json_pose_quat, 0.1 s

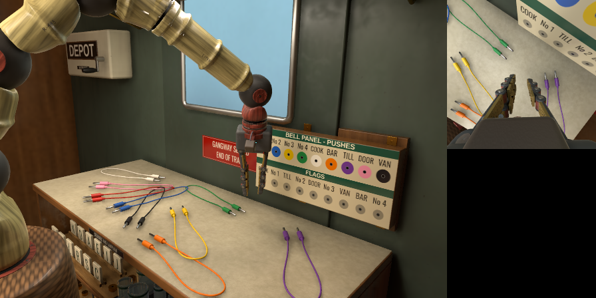R 675 0 139, 12 18 -98, 82 -58 -1, 27. Base. Camera 193 -788 486, 43 87 -25, 90 -44 1
{"arm": {"position": [0.675, 0.000, 0.139], "rotation": [0.052, -0.883, -0.457, -0.095], "gripper": 0.027}, "base": [0.000, 0.000, 0.000]}

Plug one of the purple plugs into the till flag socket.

{"arm": {"position": [0.716, -0.028, 0.116], "rotation": [0.050, -0.867, -0.487, -0.097]}}
